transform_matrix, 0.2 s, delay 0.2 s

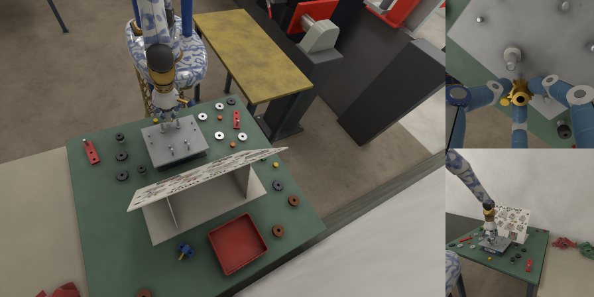R 413 -95 101, 1 -1 -100, 29 -96 1, 22, tips 0 -18 146, 17 9 146, -16 9 146. Base. Camera 914 -191 725, -42 31 -85, 42 90 12
matrix: 0.957 0.290 0.007 0.413 0.290 -0.957 -0.013 -0.095 0.003 0.014 -1.000 0.101; gripper: 0.022; thumb: 0.000 -0.018 0.146; index: 0.017 0.009 0.146; middle: -0.016 0.009 0.146
base: 0.000 0.000 0.000

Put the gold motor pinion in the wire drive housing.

matrix: 0.957 0.291 0.006 0.414 0.291 -0.957 -0.013 -0.095 0.002 0.014 -1.000 0.082; gripper: 0.007; thumb: 0.000 -0.009 0.142; index: 0.005 0.004 0.140; middle: -0.004 0.002 0.139
